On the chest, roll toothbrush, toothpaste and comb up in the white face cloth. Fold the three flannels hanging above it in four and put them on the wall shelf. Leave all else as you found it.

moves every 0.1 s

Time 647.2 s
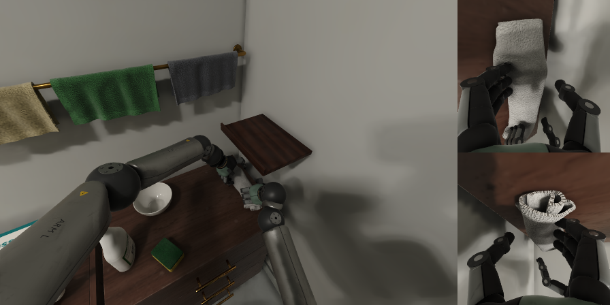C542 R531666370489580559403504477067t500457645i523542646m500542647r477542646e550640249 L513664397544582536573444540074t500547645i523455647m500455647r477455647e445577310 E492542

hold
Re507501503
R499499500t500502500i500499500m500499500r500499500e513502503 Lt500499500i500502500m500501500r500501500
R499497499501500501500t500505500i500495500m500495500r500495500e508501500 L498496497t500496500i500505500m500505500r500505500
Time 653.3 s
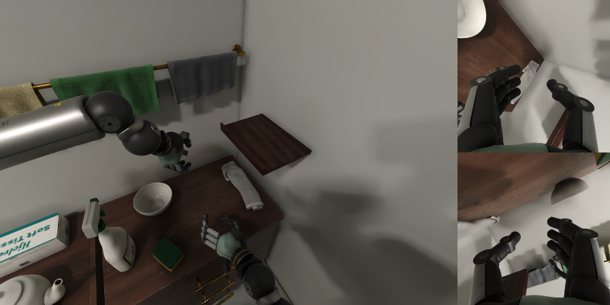C542 R491651330447525581417466456046t500468645i523531647m500531647r477531647e556630200 L467605367517577562530436571044t500532645i523470646m500470647r477470647e388549292 E492542

B492526476
B491529473
R496498497 B494520482
L500500500
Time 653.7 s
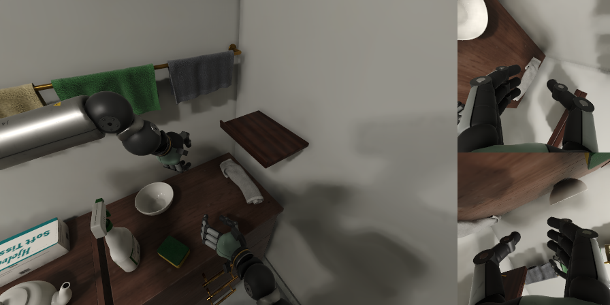C541 R492650331447525581417467456046t500468645i523531647m500531647r477531647e559630201 L468605368517576562529436571044t500532645i523470646m500470647r477470647e391549294 E492542

hold
hold
hold
hold
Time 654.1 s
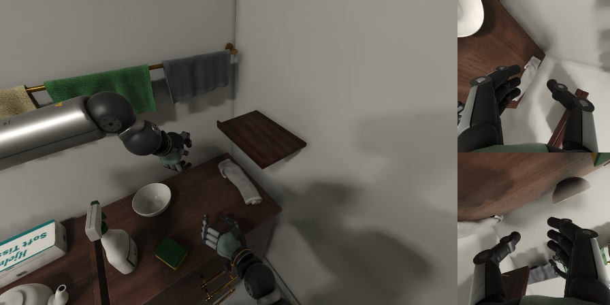C542 R491651330446525581417466456046t500468645i523531647m500531647r477531647e555630199 L467606367516577562530436571044t500532645i523470646m500470647r477470647e388549292 E492542

hold
hold
hold
hold
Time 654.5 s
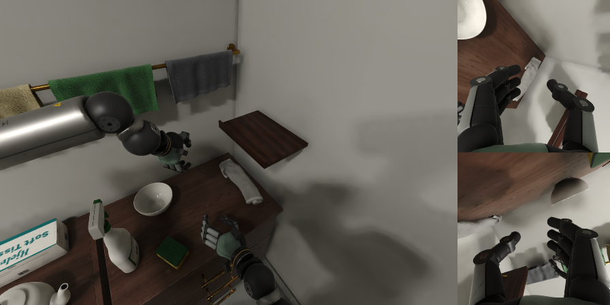C542 R491651330447525581417466456046t500468645i523531647m500531647r477531647e556630200 L467606368517577562530436571044t500532645i523470646m500470647r477470647e389549293 E492542

hold
R501498499 L501497499
R500492499e500494501 L500492498e500494500
R500485499e500485501 L500485499e500486500
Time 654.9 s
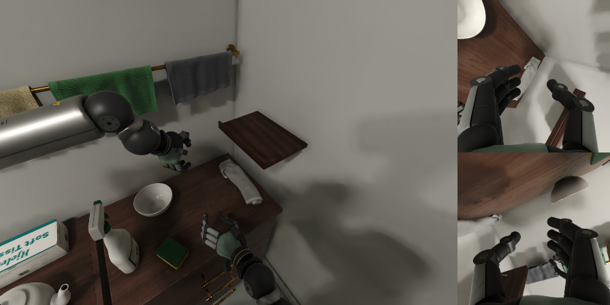C542 R491650330447525581417466456046t500468645i523531647m500531647r477531647e556631200 L467605367517577562530436571044t500532645i523470646m500470647r477470647e389550293 E492542

R501478499e499479501 L501478499e500479500
R501474499e499479500 L501473499e501476500
R501474499e500480501 L501474499e501478500
R501477499e500480501 L501477499e501479501
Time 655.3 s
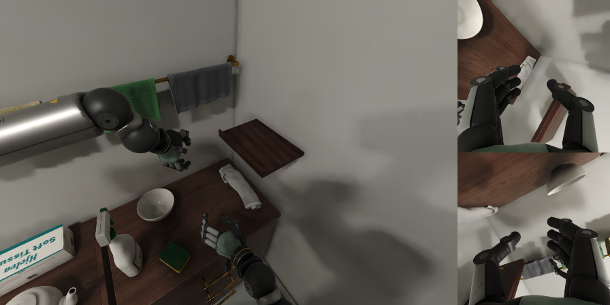C542 R491649330447525581417466456046t500468645i523531647m500531647r477531647e556630200 L467604368517577562530436571044t500532645i523470646m500470647r477470647e389548293 E492542

R501479499e500480501 L501479499e501480500
R500480499e499480501 L501479499e500480500
R500480499e500480501 L501479499e500480500
R501480499e500480501 L501480499e500481500
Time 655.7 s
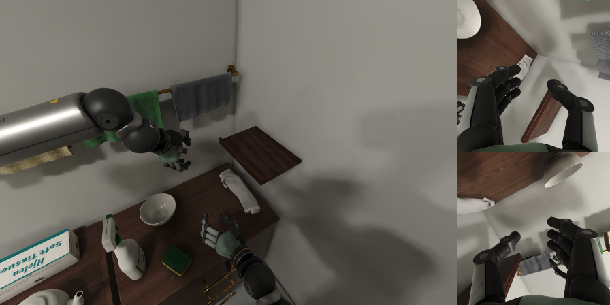C542 R491649330447525581417466456046t500468645i523531647m500531647r477531647e556631200 L467604368517577562530436571044t500532645i523470646m500470647r477470647e389549293 E492542

R501483499e500480501 L501484499e500483500
R501491499e500486502 L501491499e500489500
hold
hold
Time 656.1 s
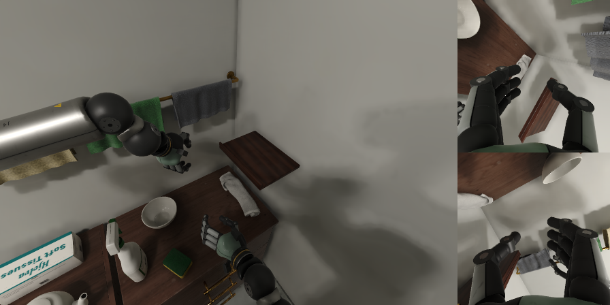C542 R491651330447525581417466456046t500468645i523531647m500531647r477531647e556630200 L467606368517577562530436571044t500532645i523470646m500470647r477470647e389549293 E492542

L501498499
hold
hold
R500495501499499502500 L501498498
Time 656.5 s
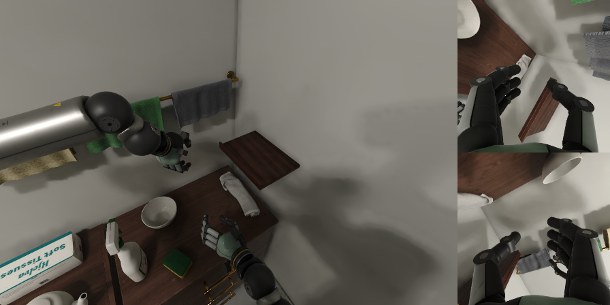C542 R491651330446525580417466456046t500468645i523531647m500531647r477531647e556630200 L467606368517577562530436571044t500532645i523470646m500470647r477470647e389549293 E492542

R498490505498498504500 L499497498501499499500
R496483510497498507500 L498496498502497497500
R494478513495497511500 L498495498502497496500
R494474516494496513500 L497493499503496496500
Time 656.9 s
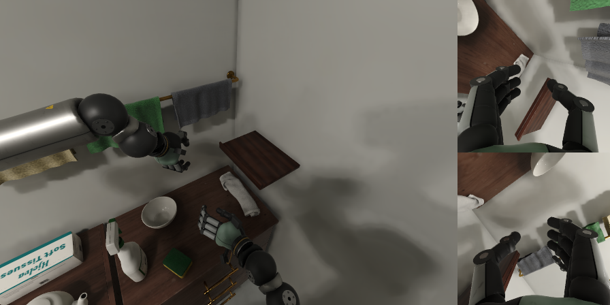C542 R489644334441523577423455455046t500468645i523531647m500531647r477531647e557633206 L466604367518575564525434570044t500532645i523470646m500470647r477470647e387550291 E492542

R495472517494496513500 L496492499503496496500
R496471518494497513500 L496491498503496495500
R496470519494497513500e498511534 L496490498504495494500
R497469520494497513500e496509536 L496489499504494494500
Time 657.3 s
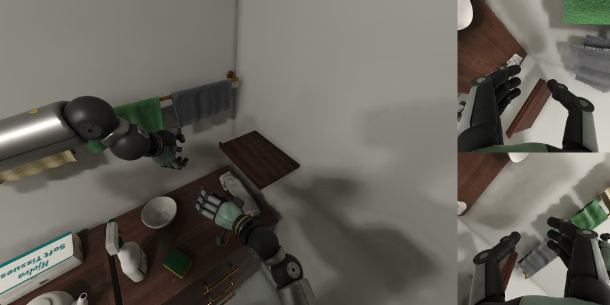C542 R486630344433517572437435457046t500468645i523531647m500531647r477531647e557638219 L464600367518569570514428568044t500532645i523470646m500470647r477470647e383550288 E492542

R497468520493498512500 L496489500504495495500
R499469520492499511500 L497489500504495495500
R500468520492500511500 L497489500504495495500
R502467519492501511500 L497487501504495495500
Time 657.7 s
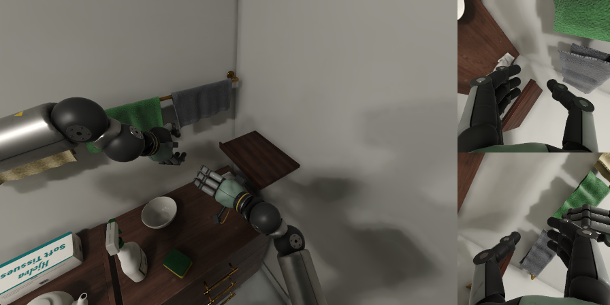C542 R486617353429514569450421465046t500468645i523531647m500531647r477531647e556641234 L461595368518564575502423564044t500532645i523470646m500470647r477470647e381551285 E492542

R503468518491502510500 L498487502504495495500
R505468518491503510500e489499532 L498486502504494495500
R507468518492504510500e487498529 L497485503504494495500
R509468518493505510500 L497483503505494496500
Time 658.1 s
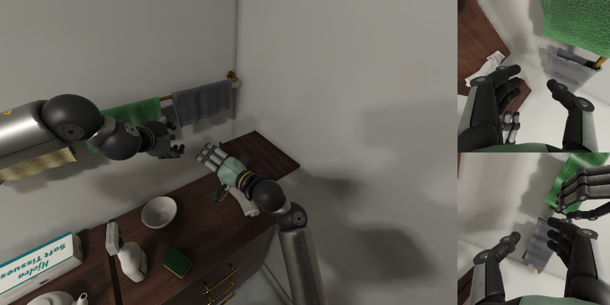C542 R488603361431512571462410479046t500468645i523531647m500531647r477531647e552640248 L460589370516558580491420559044t500532645i523470646m500470647r477470647e380550284 E492542

R509469518493506510500 L498483503505494496500
R511469518492506510500 L499482505505495496500
R512469518493506509500 L500481506505495497500
R512470519493506508500 L502480507505495498500
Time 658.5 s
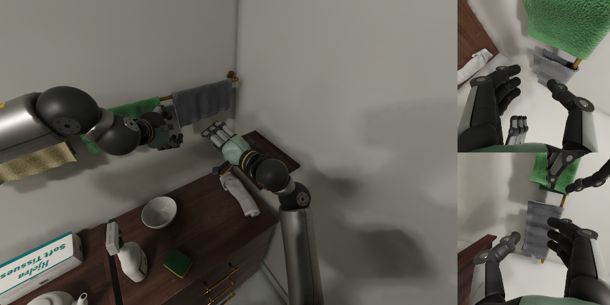C542 R493590370436511576473404492046t500468645i523531647m500531647r477531647e548638260 L459581372512551585482416552044t500532645i523470646m500470647r477470647e381548285 E492542

R512472520493507508500 L505481508505496499500
R513472521494507508500e502490533 L507483509505497499500
R513472522494507508500e506489535 L509483509505497499500
R514473523494507507500e498486533 L510483509505497500500
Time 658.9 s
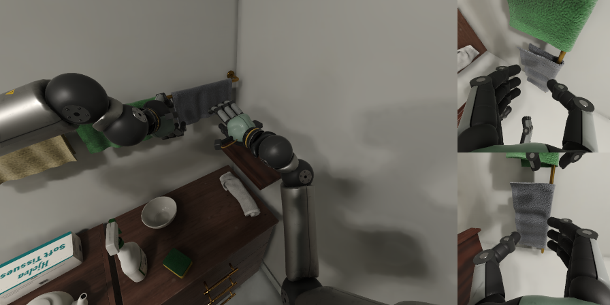C542 R498578380443512581485401504046t500468645i523531647m500531647r477531647e548634274 L462574377508544589478413545044t500532645i523470646m500470647r477470647e385546288 E492542

R514475524494507506500 L511485510505497501500
R513478526495506504500 L510487511505497501500
R512481529496506503500 L509487513506497501500
R510485530496505501500 L508490514506496502500
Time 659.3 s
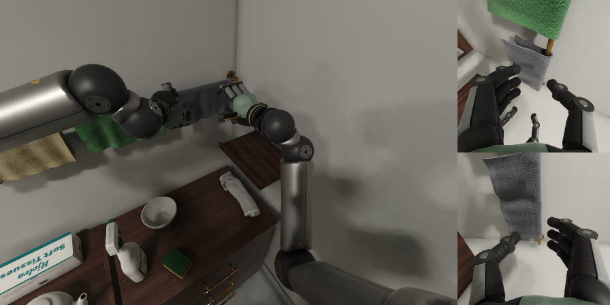C542 R502570391449515585491401512046t500468645i523531647m500531647r477531647e545626287 L465569382504538592478410538044t500532645i523470646m500470647r477470647e391544293 E492542

R509487533495504498500 L507493515506495503500e517495512
R507490534493503495500 L505496515505495504500
R505492534490502493500 L502498514504494504500
R503493533489502492500 L500499513503494504500
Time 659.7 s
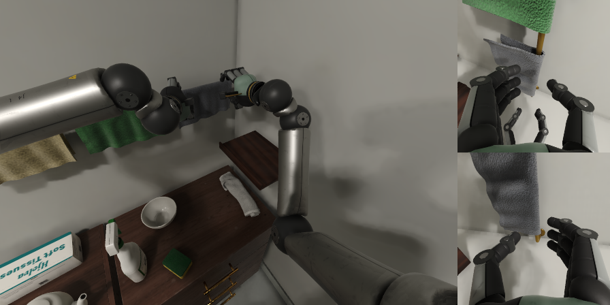C542 R505566409455530584484405526046t500468645i523531647m500531647r477531647e543614302 L466567390493531595480406529044t500532645i523470646m500470647r477470647e398542298 E492542

R501493531489502492500 L499499511502496504500
R501495526490501493500 L499498507502497503500
R501496519492501494500 L499498504502497502500
R501497510495501496500 L500499502501498502500
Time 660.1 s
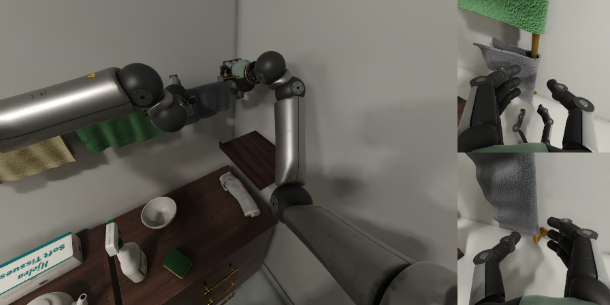C542 R506565419461546580475411539046t500468645i523531647m500531647r477531647e542599313 L466567394487528595483405526044t500532645i523470646m500470647r477470647e403542301 E492542

hold
R501499499
hold
hold
hold
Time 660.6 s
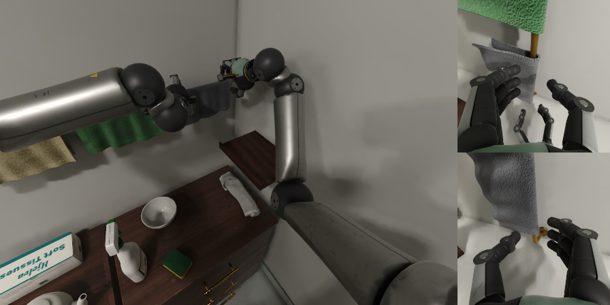C542 R506565420461547579475412540046t500468645i523531647m500531647r477531647e543597315 L466567394487528595484405526044t500532645i523470646m500470647r477470647e403542301 E492542

hold
L500499497
hold
hold
L501499498
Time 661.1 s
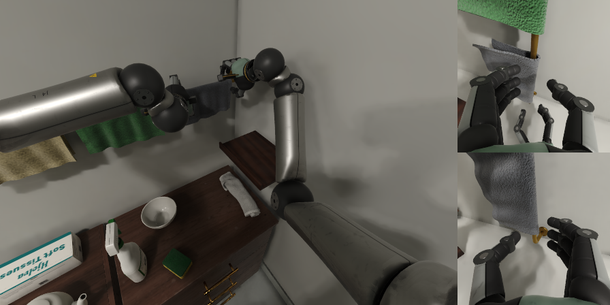C542 R506565420461547580475412540046t500468645i523531647m500531647r477531647e543598314 L465567394487528595484405526044t500532645i523470646m500470647r477470647e403542301 E492542

R500499500 L502500500501499500500
R499500502499500499500 L502501503501498501500
R498501505497500498500 L502503505502498502500
R497502506496500498500 L503503507503498503500
